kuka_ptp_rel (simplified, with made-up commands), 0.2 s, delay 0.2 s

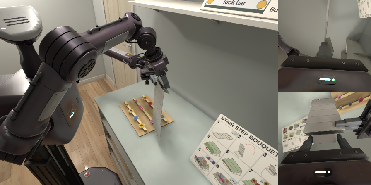R joints 140 -6 -111 74 -71 35 -18, 528 96 421, 36 6 -93, -18 98 0, 77. L joints 102 78 -114 111 11 48 89, 500 140 384, 17 -98 1, 98 17 -3, 1. Torso joints 783. Base. Camera 416 -489 787, 0 81 -59, 100 -3 -4

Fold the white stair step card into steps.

R: PTP_REL {A1 1.66, A2 3.16, A3 2.52, A4 6.10, A5 0.72, A6 -5.28, A7 3.80}
R: GRIP(80.5)
L: PTP_REL {A1 0.09, A2 0.11, A3 0.00, A4 0.23, A5 -0.14, A6 -0.12, A7 -0.09}
L: GRIP(0.0)
